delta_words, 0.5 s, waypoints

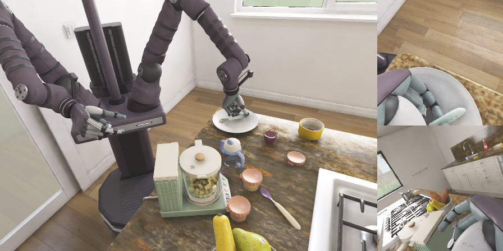R -237 403 584, 90 41 12, 17 -9 -98, 47, tips 15 -2 140, 15 85 141, 7 35 80, -9 32 70, -22 32 63. L 207 611 868, 46 81 -38, 32 -54 -78, 0, tips 18 -32 121, 17 -49 123, 7 -37 65, -10 -37 57, -23 -35 52. Camera 627, -4 59 81, 100 7 0

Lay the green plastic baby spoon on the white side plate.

R left 1 open 1t500500500i500500500m500500500r500500500l500500500 L down 7 away 1 tipaway 0t501490496i501507496m500500500r500500500l500500500
